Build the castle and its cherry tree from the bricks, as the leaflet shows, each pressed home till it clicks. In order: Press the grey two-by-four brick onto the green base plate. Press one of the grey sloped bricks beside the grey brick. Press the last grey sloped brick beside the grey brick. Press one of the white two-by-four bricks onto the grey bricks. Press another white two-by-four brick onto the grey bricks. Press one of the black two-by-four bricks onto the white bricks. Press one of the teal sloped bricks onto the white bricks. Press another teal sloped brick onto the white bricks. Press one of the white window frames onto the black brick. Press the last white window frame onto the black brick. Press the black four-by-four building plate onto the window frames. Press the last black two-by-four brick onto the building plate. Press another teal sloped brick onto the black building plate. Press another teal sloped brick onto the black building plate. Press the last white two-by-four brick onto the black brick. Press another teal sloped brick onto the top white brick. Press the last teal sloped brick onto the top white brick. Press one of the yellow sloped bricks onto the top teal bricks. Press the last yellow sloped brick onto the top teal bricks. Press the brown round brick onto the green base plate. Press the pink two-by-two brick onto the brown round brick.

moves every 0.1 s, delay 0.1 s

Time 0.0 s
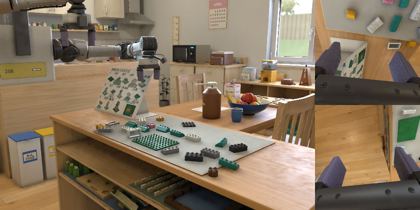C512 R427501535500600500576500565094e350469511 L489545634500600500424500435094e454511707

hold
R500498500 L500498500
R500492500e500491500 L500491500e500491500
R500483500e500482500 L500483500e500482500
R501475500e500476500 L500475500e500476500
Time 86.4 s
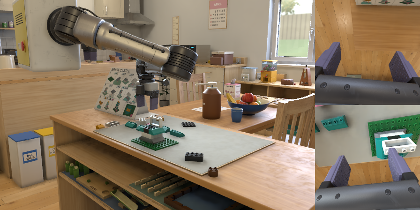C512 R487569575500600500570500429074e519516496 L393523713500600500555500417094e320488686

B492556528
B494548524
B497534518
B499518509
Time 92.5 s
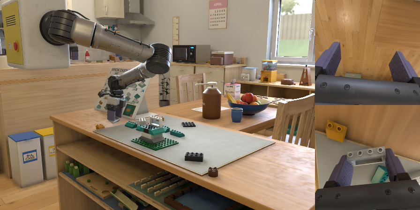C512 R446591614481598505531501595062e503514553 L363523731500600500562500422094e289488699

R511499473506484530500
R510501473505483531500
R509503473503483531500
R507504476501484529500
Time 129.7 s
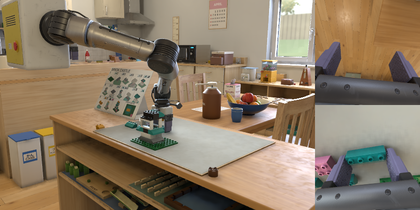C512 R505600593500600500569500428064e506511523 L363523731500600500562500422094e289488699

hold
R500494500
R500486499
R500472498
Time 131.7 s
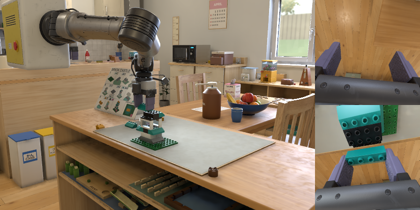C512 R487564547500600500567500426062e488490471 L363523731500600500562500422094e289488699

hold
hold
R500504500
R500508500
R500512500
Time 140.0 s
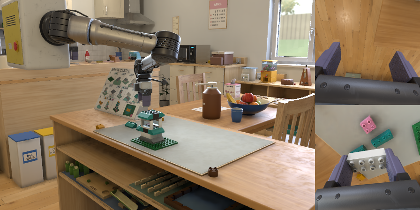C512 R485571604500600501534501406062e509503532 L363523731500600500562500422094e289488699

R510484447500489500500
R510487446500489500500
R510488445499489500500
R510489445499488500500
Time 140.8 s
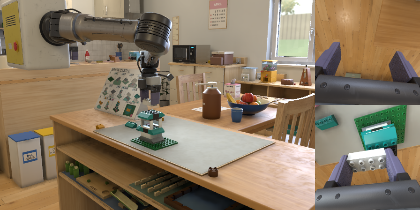C512 R493561561500600500563500422062e498492485 L363523731500600500562500422094e289489699

R503508483
R501506494499499500500
hold
hold
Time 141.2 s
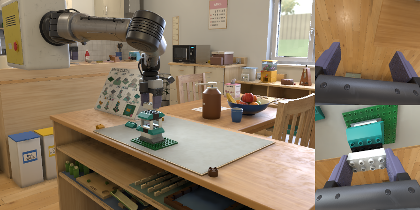C512 R494564554500600500567500426062e493491477 L363523731500600500562500422094e289488699

hold
R500505501
R500509501
R500509500e502500502
R500506500e502498502
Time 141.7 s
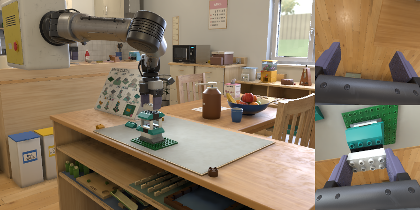C512 R494565554500600499567499426062e493492477 L363523731500600500562500422094e289488699

R500503500
hold
R500501499
hold
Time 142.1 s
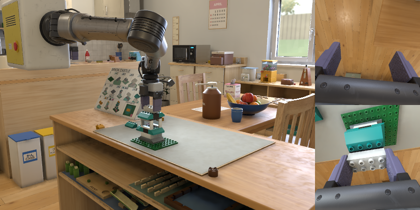C512 R494567554500600500567500426062e494491478 L363523731500600500562500422094e289489699

R501501500
R501501501
R500501502
R498502501
R497505500
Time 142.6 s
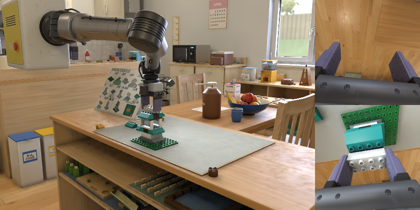C512 R494567554500600499567499426062e494491478 L363523731500600500562500422094e289488699

R497510499
R496513498500500501500
R495515498
R495514498
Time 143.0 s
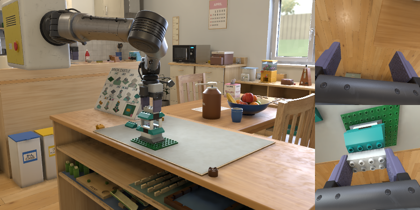C512 R494568554501600500567499426062e494492478 L363523731500600500562500422094e289488699

hold
hold
R497507499
R500502500500500500511
R500501500
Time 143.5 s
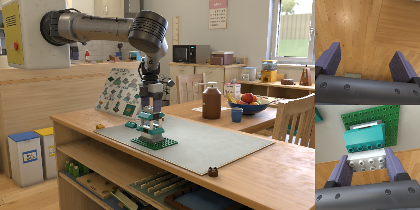C512 R494568554501600500567500426062e494492478 L363523731500600500562500422094e289489699

R500500500
hold
hold
hold
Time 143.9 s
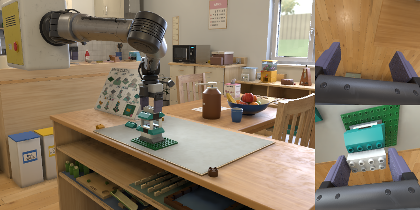C512 R494568554501600500567500426073e494492478 L363523731500600500562500422094e289489699

R500499500
R500494501
R500487503500500500505
R497480514
R493477526
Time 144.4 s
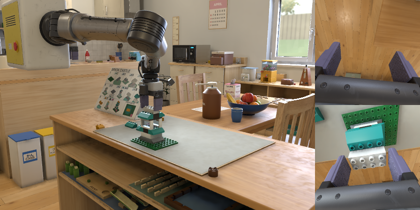C512 R494565555501600500567500426073e494491478 L363523731500600500562500422094e289488699

R488486540500499500500
R486499547e526504550
R486511550500499500500e525508557
R487518549e520513558
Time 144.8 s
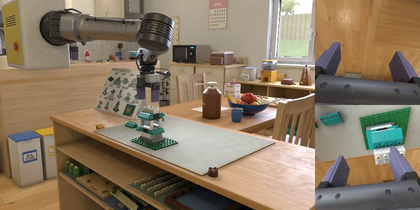C512 R490560569501600500568499426078e501491491 L363523731500600500562500422094e289488699

R487526544500499501500e514518554
R488533539e509521548
R490540532e504524541
R493545525501499500500e500526534
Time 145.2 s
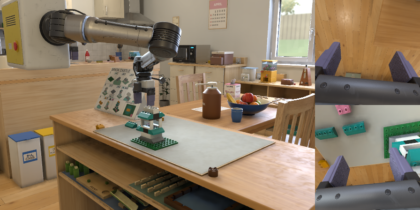C512 R485570587500600499568500427078e508498513 L363523731500600500562500422094e289488699

R495546515
R498542507
R499531502
R500520501
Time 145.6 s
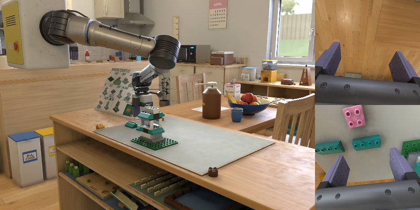C512 R482588595500600500569500428078e507508524 L363523731500600500562500422094e289488699

R501511500
R500507500
hold
hold
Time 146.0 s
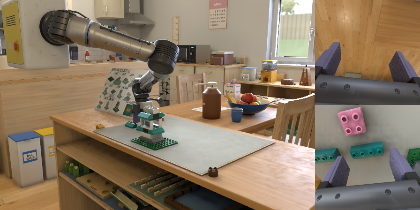C512 R482594595500600500569500428078e506512525 L363523731500600500562500422094e289488699

hold
R501502500
R501506500
R500511500
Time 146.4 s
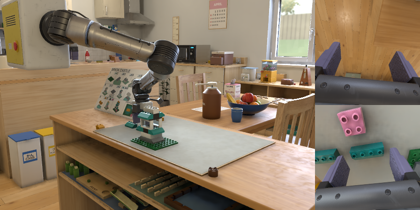C512 R482595595500600500569500428078e506512526 L363523731500600500562500422094e289488699

R500514499500500500472
R500512499
R500508500
R500504501
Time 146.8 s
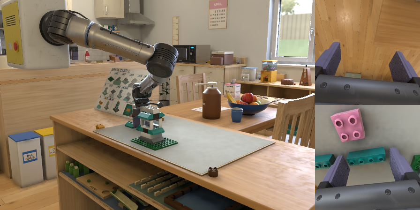C512 R482599595500600500569500428074e505515526 L363523731500600500562500422094e289488699

hold
hold
hold
R500493500e502494500
R500483499e504488498
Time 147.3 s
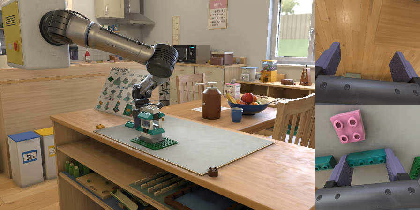C512 R482600595500600500569500428062e505515527 L363523731500600500562500422094e289488699

R502467497
R502455493
R503448485500501500500
R504449477
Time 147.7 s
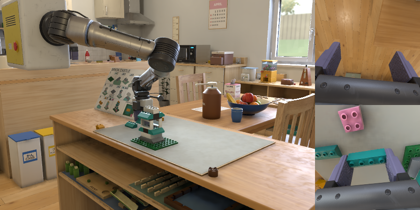C512 R483588594500600501569500428062e507508523 L363523731500600500562500422094e289488699

R506452469e499469460
R508456462499501500500
R509462457
R508467453
